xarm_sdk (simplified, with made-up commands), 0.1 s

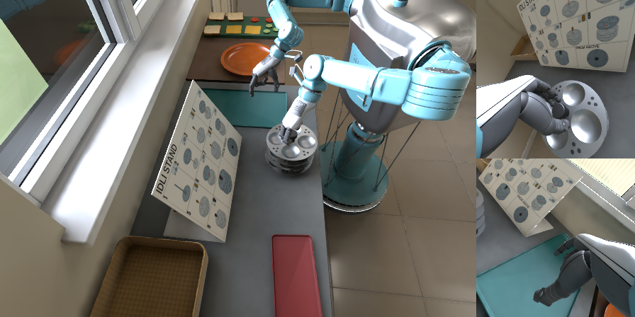R 508 -72 107, 1 17 -99, 100 -2 1, 52, tips 18 -4 123, 21 93 125, 6 34 76. L 493 200 147, -15 -12 -98, -78 -60 19, 40, tips 15 -19 124, 24 -74 126, 7 -74 125. Base. Camera 780 745 810, -11 -59 -80, -97 23 -3
right.set_servo_cartesian([508.2, -72.5, 107.2, 179.4, -9.6, 88.9])
right.set_gripper_position(462)
right.move_thumb(17.9, -3.6, 123.2)
right.move_index(21.0, 92.8, 125.3)
right.move_middle(5.6, 34.3, 75.6)
left.set_servo_cartesian([492.7, 199.6, 147.1, 168.9, -0.1, -52.2])
left.set_gripper_position(354)
left.move_thumb(15.3, -19.3, 124.2)
left.move_index(23.6, -74.5, 125.6)
left.move_middle(6.8, -73.9, 125.3)
base.move(0.0, 0.0, 0.0)

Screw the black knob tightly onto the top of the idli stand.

right.set_servo_cartesian([508.1, -72.3, 106.3, 179.5, -9.6, 88.9])
right.set_gripper_position(455)
right.move_thumb(18.0, -3.4, 123.2)
right.move_index(21.1, 92.6, 125.3)
right.move_middle(5.6, 34.2, 75.5)
left.set_servo_cartesian([492.2, 200.5, 146.1, 168.9, -0.1, -28.7])
left.set_gripper_position(353)
left.move_thumb(15.0, -18.9, 124.2)
left.move_index(23.6, -74.8, 125.6)
left.move_middle(6.8, -74.0, 125.3)
base.move(-0.1, 0.1, 0.0)
